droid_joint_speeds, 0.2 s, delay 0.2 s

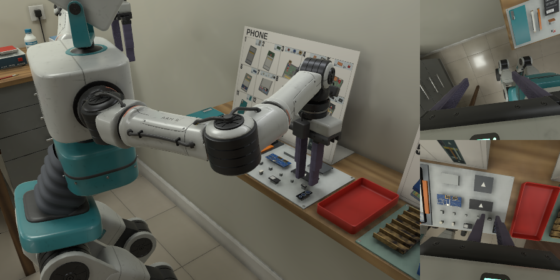R joints 101 66 -94 94 -85 96 -162, 463 -395 34, 0 0 -100, 17 -99 0, 30. L joints 150 69 -97 127 -41 114 -113, 235 281 218, 0 0 -100, 0 -100 0, 128. Torso joints 210. Base. Camera -88 -1009 569, 38 79 -47, 89 -45 -4

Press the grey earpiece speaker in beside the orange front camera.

[-0.03, 0.01, -0.01, 0.00, -0.01, -0.04, -0.01, 0.80, 0.00, 0.00, 0.00, 0.00, 0.00, 0.00, 0.00, 0.00, 0.000, 0.000, 0.000, 0.00]
